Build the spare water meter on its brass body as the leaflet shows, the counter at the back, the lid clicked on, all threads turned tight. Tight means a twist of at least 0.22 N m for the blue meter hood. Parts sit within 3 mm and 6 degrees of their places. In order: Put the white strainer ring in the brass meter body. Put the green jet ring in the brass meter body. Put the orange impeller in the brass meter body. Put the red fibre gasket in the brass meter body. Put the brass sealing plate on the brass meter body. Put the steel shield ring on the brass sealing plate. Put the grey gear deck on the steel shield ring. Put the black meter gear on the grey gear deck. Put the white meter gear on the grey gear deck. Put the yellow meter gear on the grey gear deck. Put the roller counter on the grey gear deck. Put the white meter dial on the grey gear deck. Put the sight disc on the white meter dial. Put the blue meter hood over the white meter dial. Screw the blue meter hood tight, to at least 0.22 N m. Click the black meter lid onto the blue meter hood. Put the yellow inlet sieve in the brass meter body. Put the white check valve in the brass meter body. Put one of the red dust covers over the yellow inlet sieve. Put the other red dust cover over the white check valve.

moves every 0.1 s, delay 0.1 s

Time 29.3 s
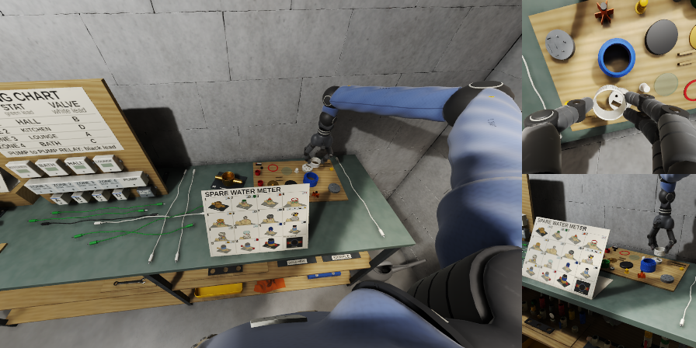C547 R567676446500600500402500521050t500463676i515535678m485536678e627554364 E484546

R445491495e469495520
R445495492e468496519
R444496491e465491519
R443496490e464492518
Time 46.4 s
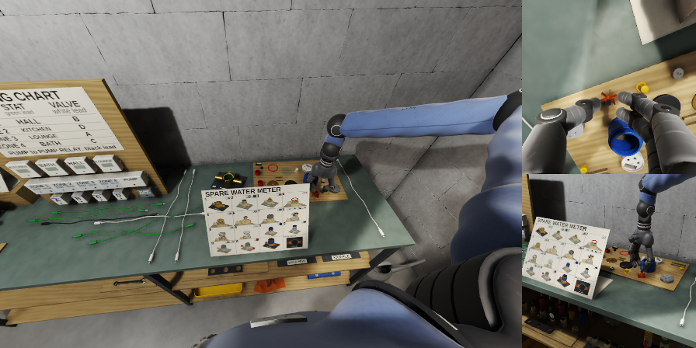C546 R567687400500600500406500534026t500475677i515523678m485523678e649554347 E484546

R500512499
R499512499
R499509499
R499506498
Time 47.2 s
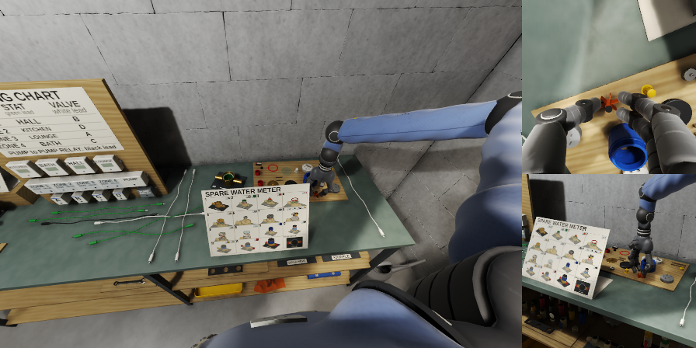C546 R568694400500600500406500534026t500475677i515523678m485523678e647557348 E484546

hold
Rt500505500i500494500m500495500
Rt500505500i500494500m500495500
Rt500505500i500494500m500495500
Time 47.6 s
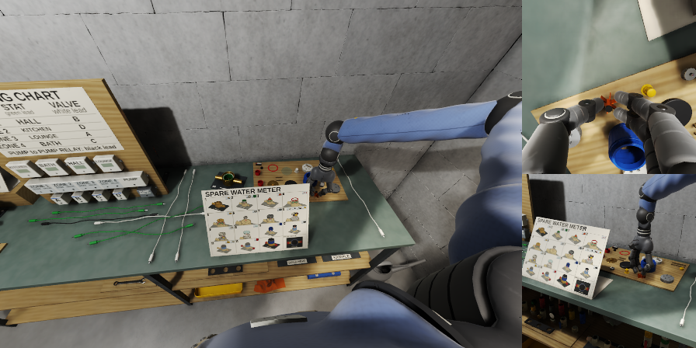C547 R568694400500600500406500534013t500481677i515517679m485518678e647557348 E484546

Rt500505500i500494500m500495500
Rt500505500i500494500m500495500
Rt500505500i500494500m500495500
Rt500502499i500498499m500498499
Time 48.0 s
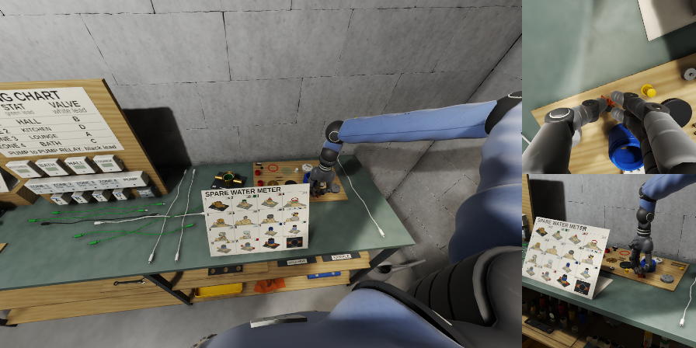C546 R568694400500600500406500534003t500486677i515509679m485514679e647557348 E484546

Rt500502498m500497498
hold
Rt500504499i500498500m500495499
R499497499
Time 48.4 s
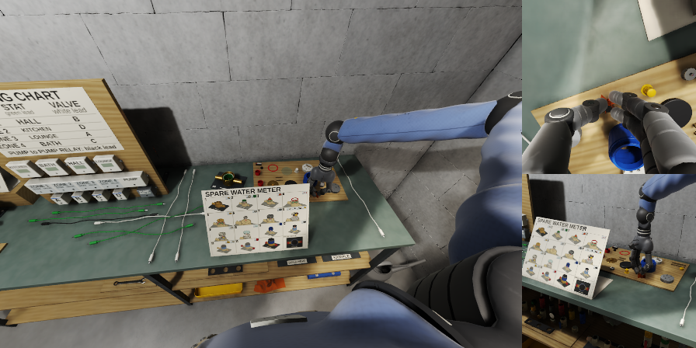C547 R568694400500600500406500534002t500486676i515509678m485514678e647557348 E484546

R499495498
R499490498
R499485499
R499481499
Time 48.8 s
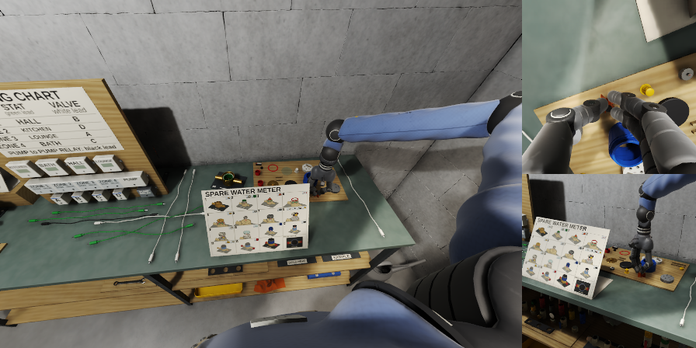C547 R567690400500600500406500534000t500487677i515507678m485514679e648556347 E484546

R499480499e502492499
R499484499
hold
hold
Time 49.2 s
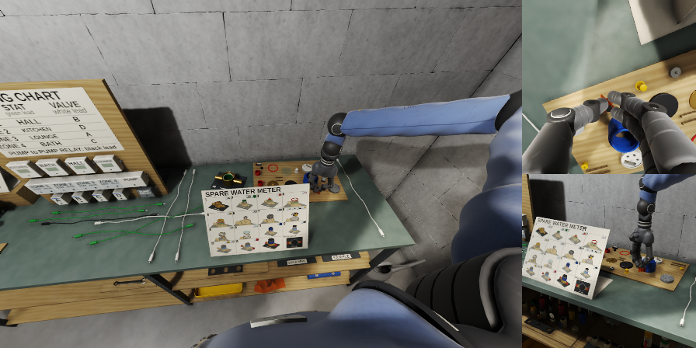C546 R567685400500600500406500534000t500487677i515507678m485514679e649553346 E484546

hold
hold
R484491502
R468483505
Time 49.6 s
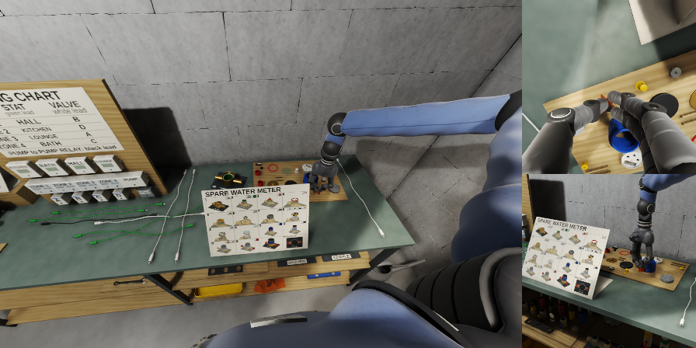C547 R567685400500600500406500534000t500487677i515507678m485514679e649553346 E484546

R455480509
R451482509e466493529
R449485510e463491530
R448488510
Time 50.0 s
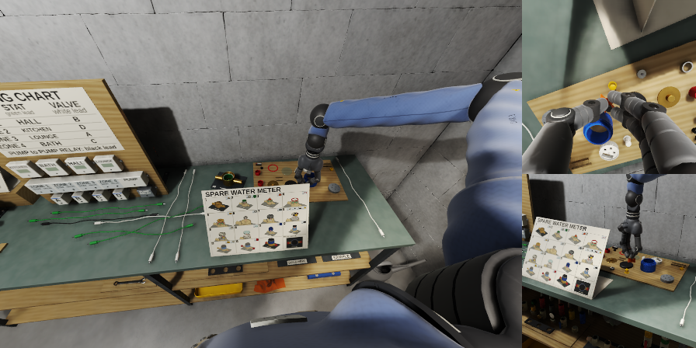C547 R546677405500600500406500534000t500487677i515507678m485514679e634550360 E484546

R448491510
R448493510
R448495510e458499525
R447496510
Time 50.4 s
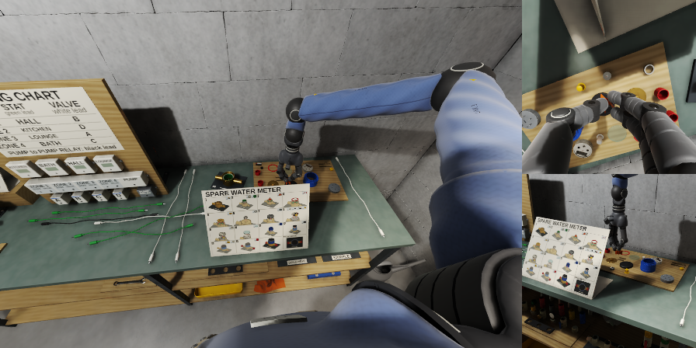C547 R524674409500600500406500534000t500487677i515507678m485514679e616549371 E484546

R447497510
R447499510
R448500510e455505518
R448500510e454503517
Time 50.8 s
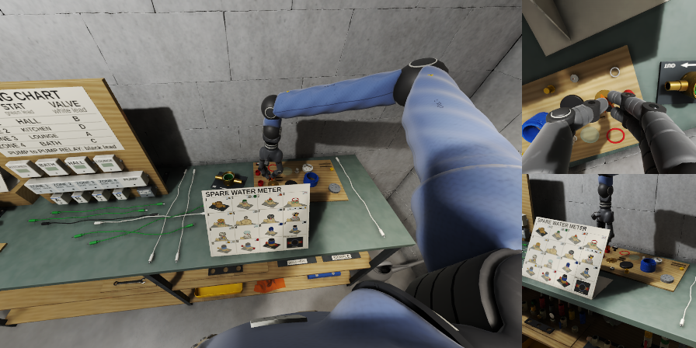C547 R502674414501600500406501534000t500487677i515507678m485514679e595550380 E484546

R448499510e452503514
R447499510e451503513
R448501509
R447498511
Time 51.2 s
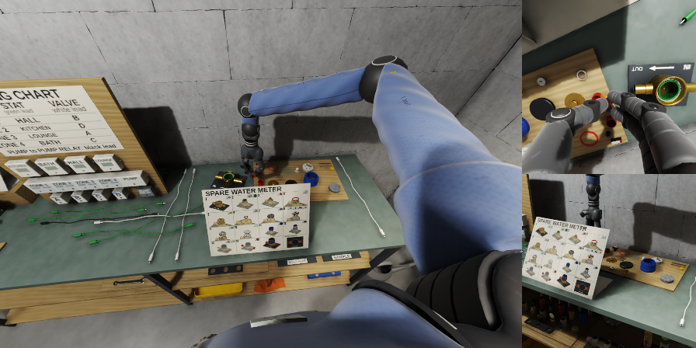C547 R480674419501600500406501534000t500487677i515507678m485514679e574551385 E484546

R448503509
R448503510e448508506
R450505509e449509503
R455506508501499501500e454510502
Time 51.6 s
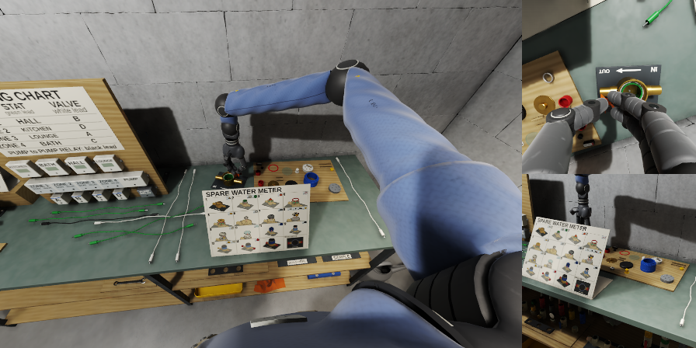C547 R458676424501600500406501534000t500487677i515507678m485514679e552553388 E484546

R470508505e469510500
R485507502501500501500
R496507499
hold
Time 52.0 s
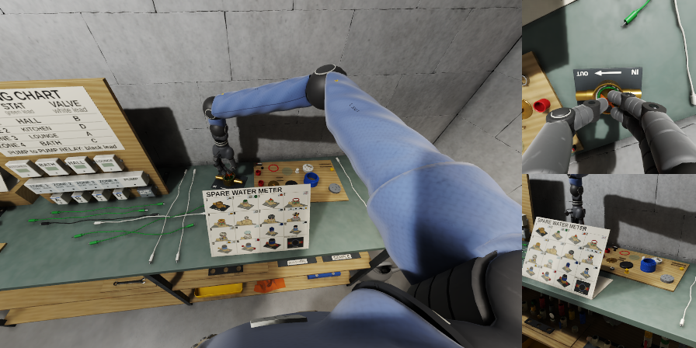C547 R450681425500600500406500534000t500487677i515507678m485514679e544556387 E484546

hold
hold
R499505498
R500511498
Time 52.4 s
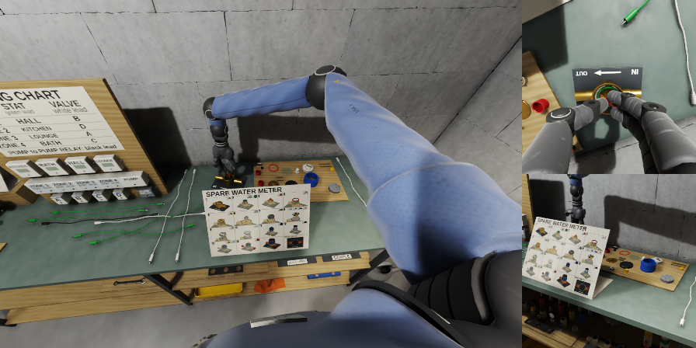C547 R449681426500600500406500534000t500487677i515507678m485514679e544557387 E484546

R500515498
R500513499
R500511499
R501509498
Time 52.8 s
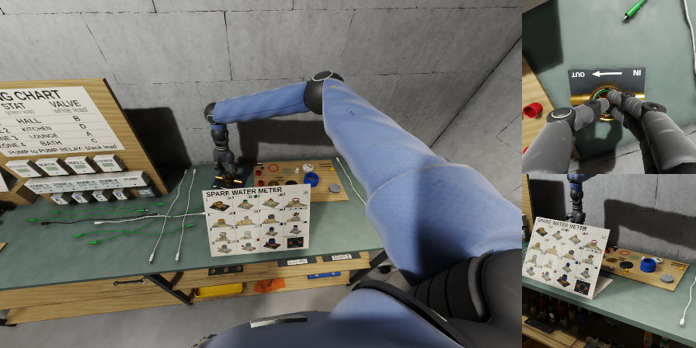C547 R449687426500600500406500534000t500490676i515507678m485516680e543561387 E484546

R502508498
R501506499
R500503499
hold
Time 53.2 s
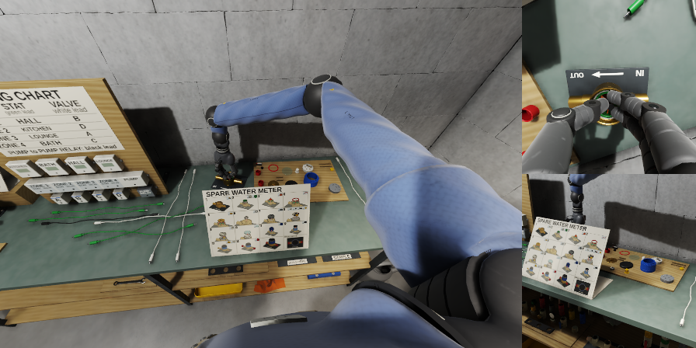C547 R449690426500600500406500534000t500488676i515505677m485514679e543563387 E484546

hold
Rt500501500i500501500m500497499
Rt500501500i500501500m500501500
Rt500499500i500502500m500502500
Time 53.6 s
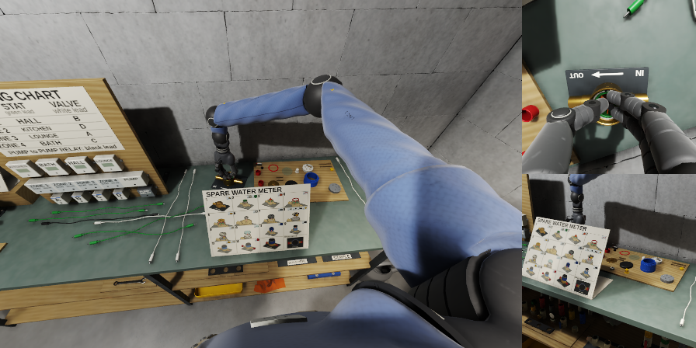C547 R450690426500600500406500534000t500488677i515505676m485514679e543563387 E484546

Rt500497500i500504501m500503500
Rt500496500i500505501m500504500
Rt500493500i500512502m500506500
Rt500492500i500514502m500506500
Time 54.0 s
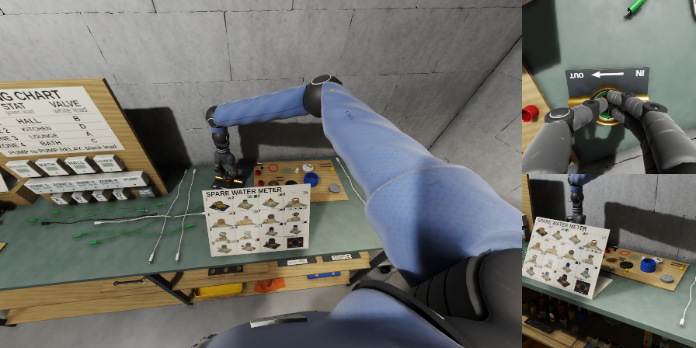C547 R450690426500600500406500534004t500485676i515507676m485516678e543563387 E484546

Rt500492500i500515502m500506500
Rt500493501i500514503
Ri500514503
Rt500497501i500507502m500501500
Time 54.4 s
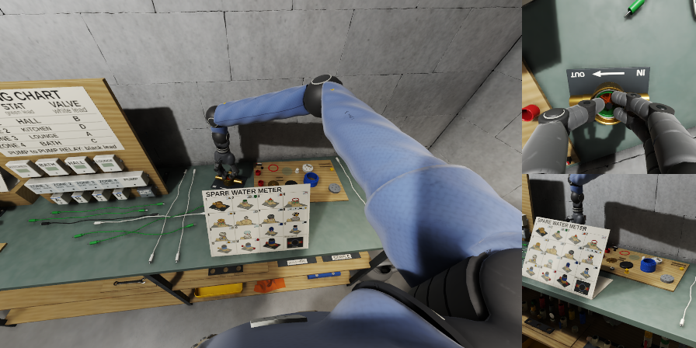C547 R450689426500600500406500534014t500480675i515514676m485520678e543562387 E484546

Rt500501501i500503502m500498500
Rt500501500i500502502
hold
Rt500501500m500498500
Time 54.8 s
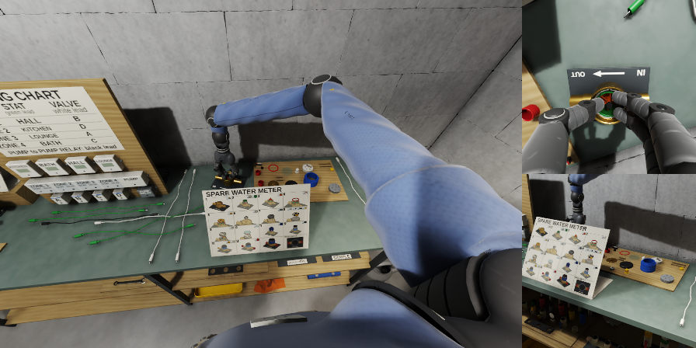C547 R450689426500600500406500534012t500481675i515513676m485518678e543562387 E484546

hold
Ri500502501
hold
Rt500499501i500504502m500501500
Ri500505502
R499500498t500498502i500506503
R499496498i500507503
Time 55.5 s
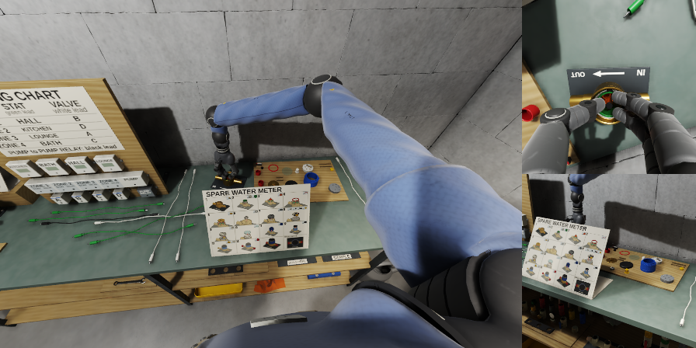C547 R450689426500600500406500534011t500482676i515514676m485518678e543562387 E484546

R500489499t500495501i500510503m500503500
R512484504500499500500t500486500i500520502m500511500e510490501
R527480511500497500500t500479499i500527500m500519500e520485502
R540484517500496500500t500481499i500519499m500519500e529489501
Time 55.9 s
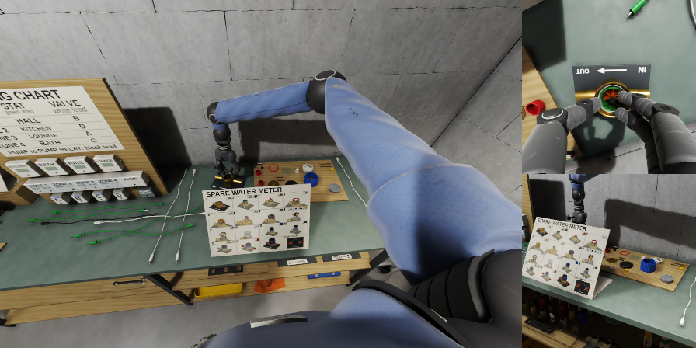C547 R456684428500600500405500532039t500469677i515532679m485527678e548558387 E484546

R545490520500496500500t500489500i500509499e530494501
R546496520500495500500i500501499e530495499
R545498520500494499500i500499500
R544497520500494499500m500501500
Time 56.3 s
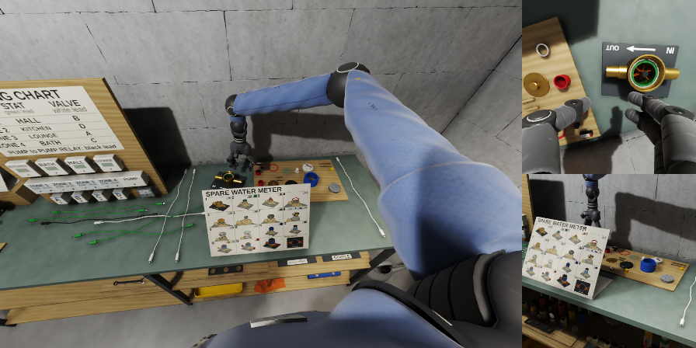C547 R475681437500600500403500525060t500458677i515541678m485540678e562553387 E484546

R545498520500494500500
R545501519500494500500e524499497
R545504520500494499500e519499498
R545507520500495499500e516502498
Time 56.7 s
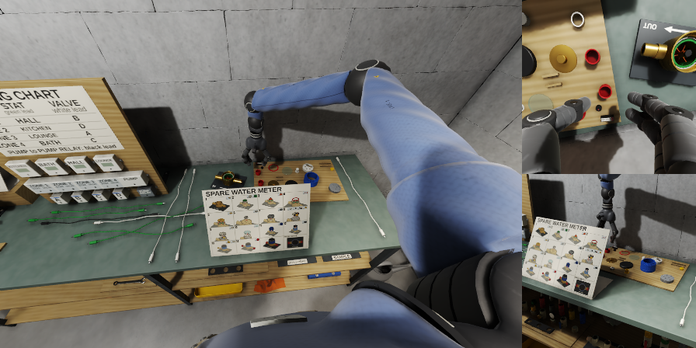C547 R492682445500600500401500517060t500458677i515541678m485540678e571553386 E484546

R543510519501495500500
R539510518501496500500
R534516513
R521509508
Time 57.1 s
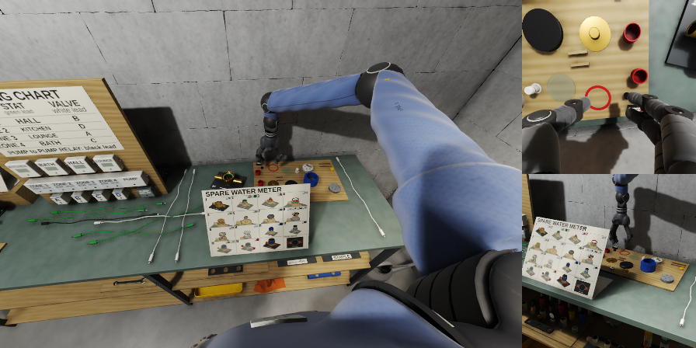C547 R509687453500600500401500510060t500458677i515540678m485540678e579554384 E484546

R507503502
hold
hold
R501510499500496500500
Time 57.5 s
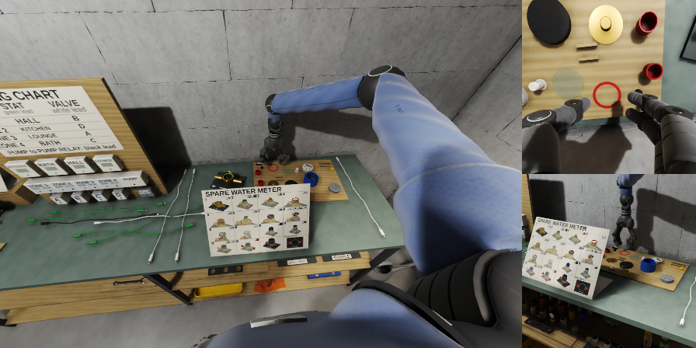C547 R513689455500600500401500511060t500458677i515540678m485540678e581555384 E484546

R503523499500492500500e489513503
R503524498
R500515499501498500500
R500507499
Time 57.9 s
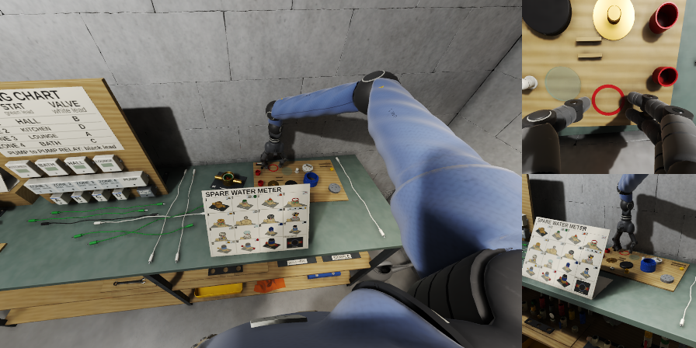C547 R514699455500600500400500503060t500458677i515540678m485540678e579560384 E484546

hold
hold
Rt500505500i500496500m500496500
Rt500512500i500488500m500488500
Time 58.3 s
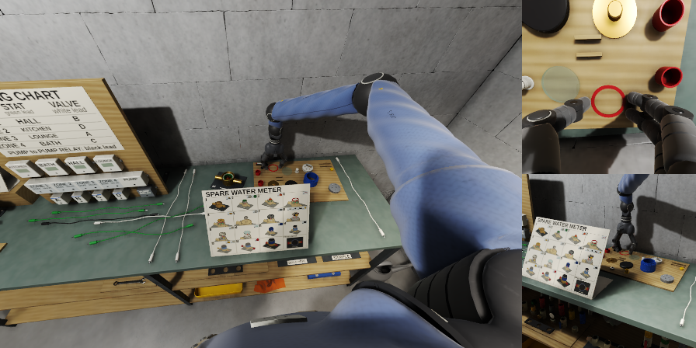C547 R514699455500600500400500503059t500458677i515540678m485539678e579560384 E484546

Rt500512500
Rt500513500i500488500m500488500
Rt500503499i500499500m500499500
Rt500504498i500498499m500499499
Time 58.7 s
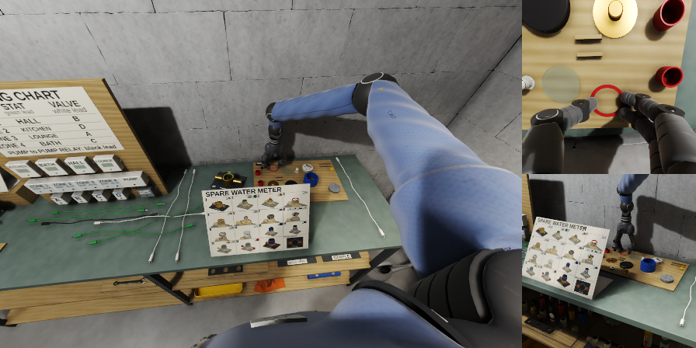C547 R514699456500600500400500503037t500469677i515529678m485528678e579560384 E484546

Rt500505498i500497499m500498499
Ri500497499
R499498498
R499496498
R500492498
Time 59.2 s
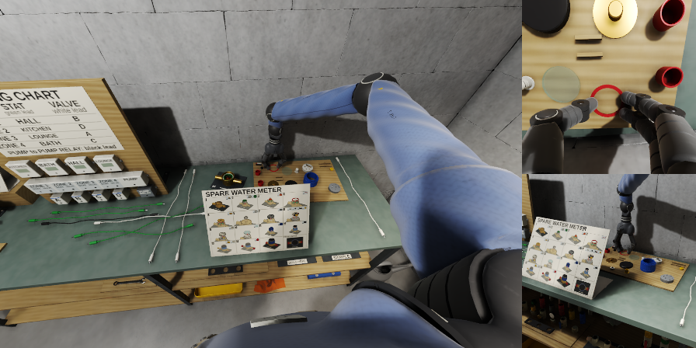C547 R514699455500600500400500503037t500470676i515529678m485529678e579560384 E484546

R500486499
R499482499
R499480498
R499481498t500503499i500498499m500499499
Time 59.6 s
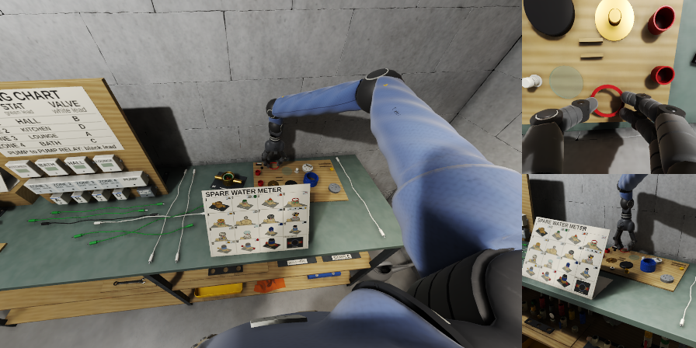C547 R514693455500600500400500503037t500470676i515530678m485529678e581557384 E484546

R499488499
hold
R499498499i500498500m500498500
hold
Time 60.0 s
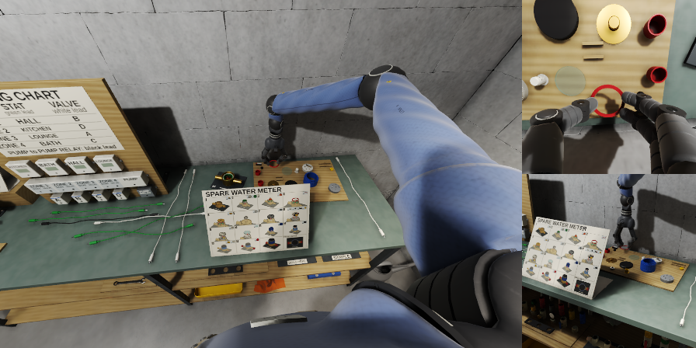C547 R514690455500600500400500503037t500470676i515530678m485530677e582555384 E484546

hold
hold
R487491493
R472484487
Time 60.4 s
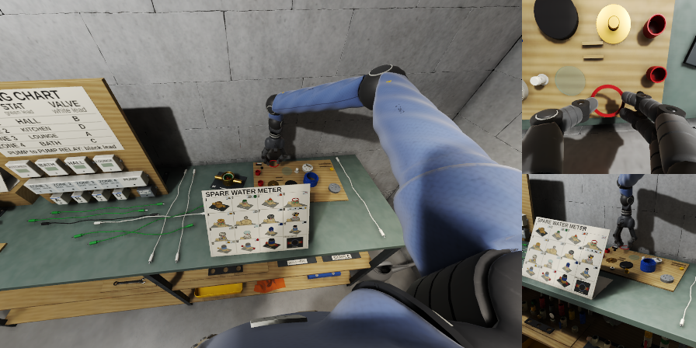C547 R512689454500600500400500503037t500470676i515530678m485529678e581555384 E484546

R460481482e480493505
R457483480e476492505
R455486479
R454489479
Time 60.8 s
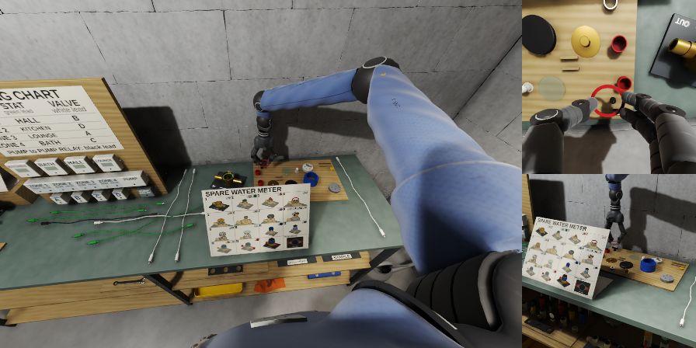C547 R495681447500600500400500503037t500470676i515530678m485530678e573550386 E484546

R454493479
R454495479e469504504
R454497479e467503504
R453498479e466504504
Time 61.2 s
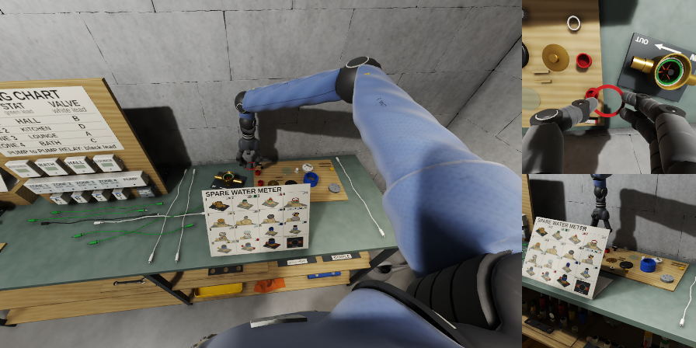C547 R475681438500600500400500503037t500470676i515530678m485530678e561551387 E484546

R453500478e465508502
R454501478e465509501
R457503480e465509501
R462506483e467511500
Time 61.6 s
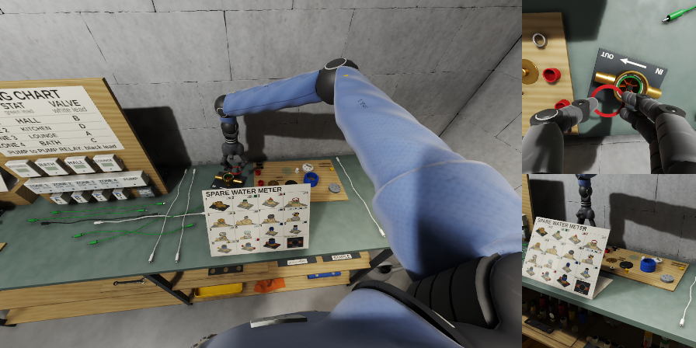C547 R459681431500600500400500503037t500470676i515530678m485530678e550552388 E484546

R475508489e478512499
R489509494e488510500
R498505497
R499500499
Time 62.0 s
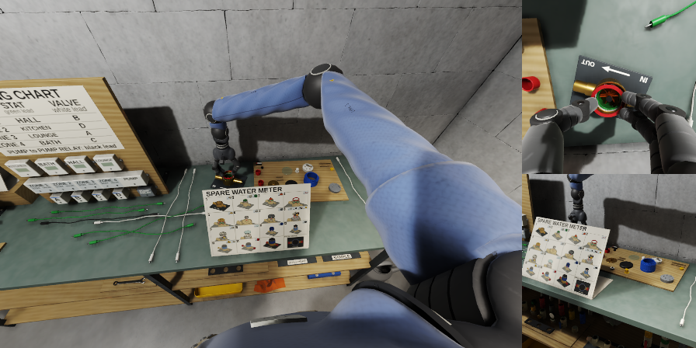C547 R450685427500600500400500503037t500470676i515530678m485530678e541556387 E484546

hold
hold
R498499498
R497501498
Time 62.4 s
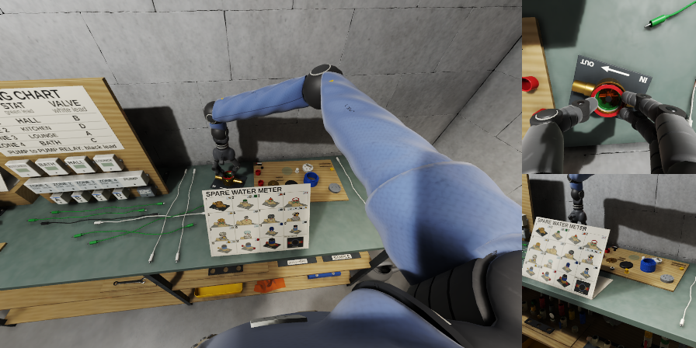C547 R450685427500600500400500503037t500470676i515530678m485530678e541556387 E484546

R498503498
R500504499
R500503499
R500501499
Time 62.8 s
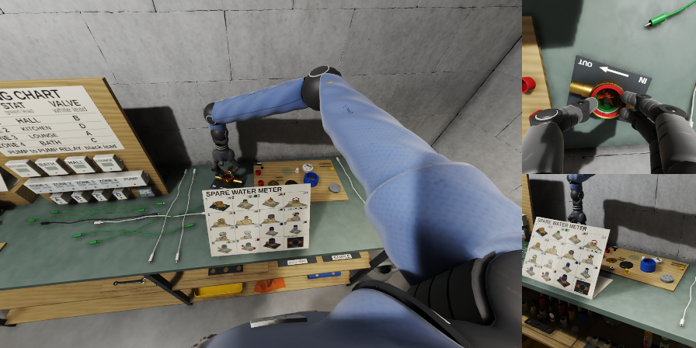C547 R449686427500600500400500503037t500470676i515530678m485529678e541557387 E484546

Ri500497499
Rt500504499m500497499
hold
hold
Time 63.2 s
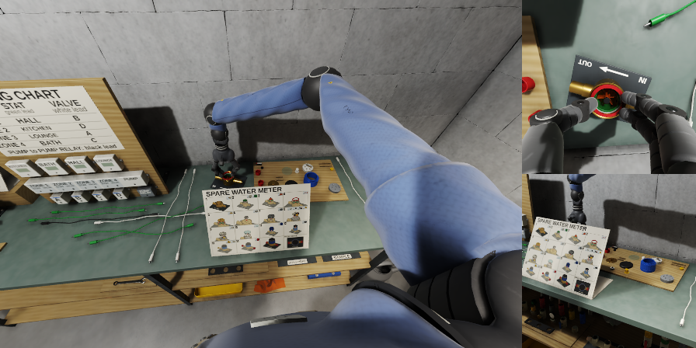C547 R449686427500600500400500503037t500470676i515530677m485529677e541557387 E484546

R501500500
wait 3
Rt500503499i500498500m500498500
Rt500499500i500502500m500502500
Rt500493500i500506500m500507500
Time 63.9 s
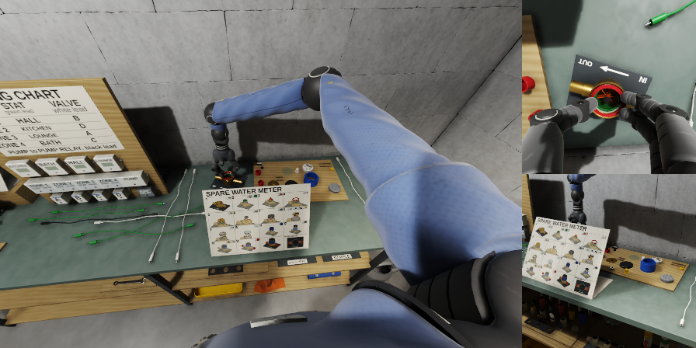C547 R449686427500600500400500503038t500470676i515530677m485529677e541557387 E484546

Rt500491501i500508501m500508501
Rt500491501i500508501m500509501
Rt500491501
Rt500491501i500502500m500502500
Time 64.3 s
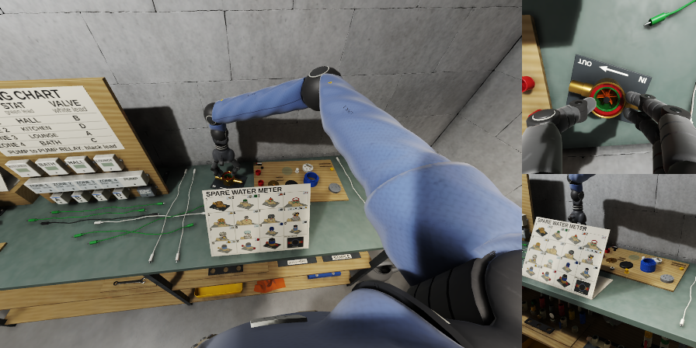C547 R449687427500600500400500503048t500467676i515537678m485537678e541557387 E484546

Rt500490501i500500501
Rt500489502i500499500m500499500
Rt500497501i500499500
Rt500503500
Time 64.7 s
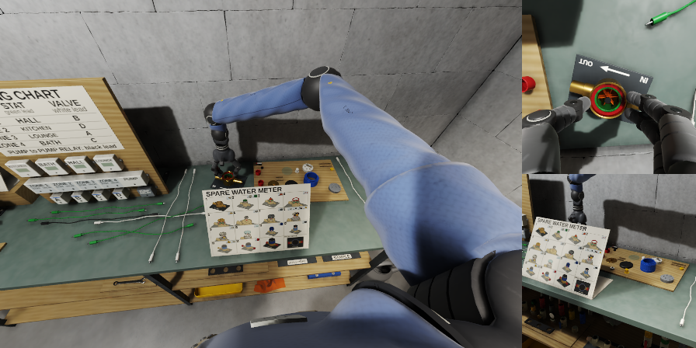C547 R449687427500600500400500503059t500456677i515538678m485538678e540557387 E484546

hold
hold
R499495498t500502500
R503491498500501500500t500498500i500504500m500504500
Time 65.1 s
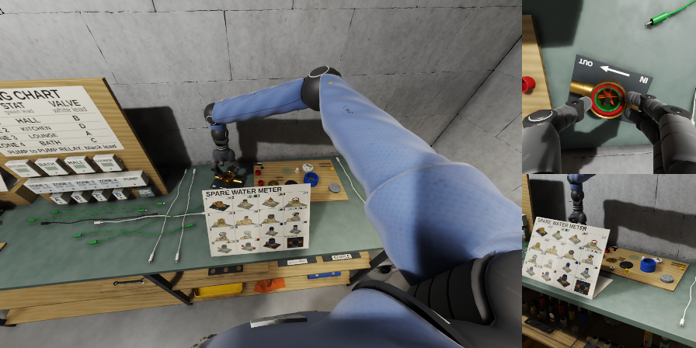C547 R449686427500600500400500503055t500460677i515538678m485538678e541557387 E484546

R519486497500506500500t500497500
R537484495500511500500
R549488494500515500500
R554494493500518500500e551499498
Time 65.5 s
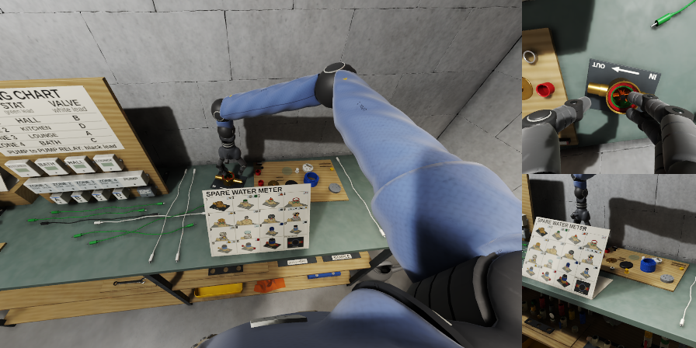C547 R463681426500600501402500517061t500458677i515541678m485541678e556555387 E484546

R554498493499520500500e550501496
R554499494499521500500e551504493
R554501493499522500500
R554504493500521500500
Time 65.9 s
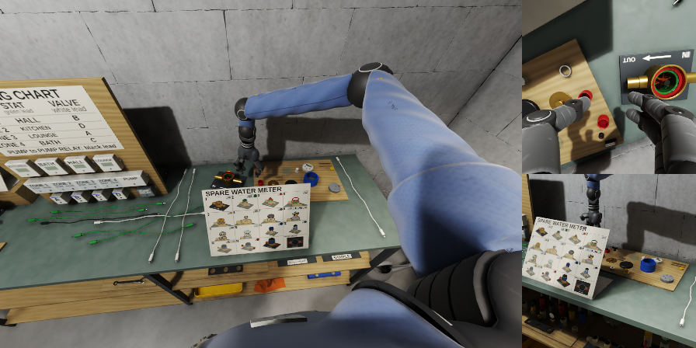C547 R483681424500600500410500543061t500457677i515541678m485541678e573555386 E484546

R554509492500519499500e547508487
R553511493500516499500e544508486
R547514494499512500500e539509486
R539515495499508500500
